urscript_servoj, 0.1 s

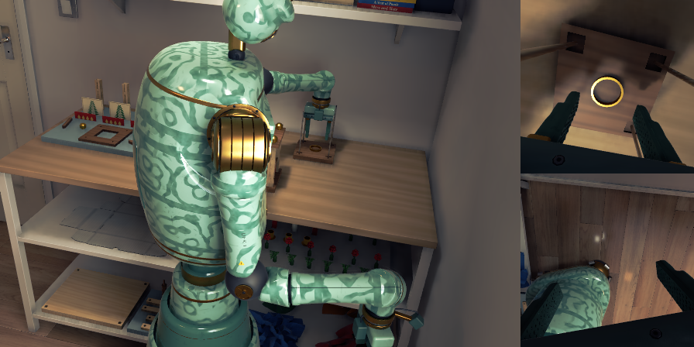R joints 6 -1 11 100 136 123 126, 370 -297 722, 0 0 -100, 0 -100 0, 110. L joints 41 61 -25 49 95 -101 79, 423 654 859, 0 0 -100, 95 -30 0, 64. Torso joints 347. Base. Camera -9 -1097 1625, 11 88 -47, 99 -10 6
servoj([0.1057, -0.0242, 0.1971, 1.7383, 2.3781, 2.1418, 2.1993]) # right
rq_move(0) # right
servoj([0.7241, 1.0678, -0.4436, 0.8520, 1.6643, -1.7635, 1.3753]) # left
rq_move(108) # left
set_torso([0.347])
set_base([0.000, 0.000, 0.0000])

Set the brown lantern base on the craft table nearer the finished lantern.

servoj([0.7293, 1.0167, -0.4516, 0.7663, 1.6019, -1.6831, 1.2998]) # left
